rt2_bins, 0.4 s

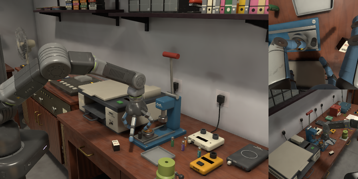R 535 270 78, 3 12 -99, -99 12 -2, 57, tips 0 -36 137, 114 0 129, 0 37 138, -115 0 129. Camera 685 -825 617, -14 94 -30, 99 15 -1

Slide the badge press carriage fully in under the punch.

0 105 118 123 144 129 85 158 128 128 128 128 128 128 128 128 128 128 128 128
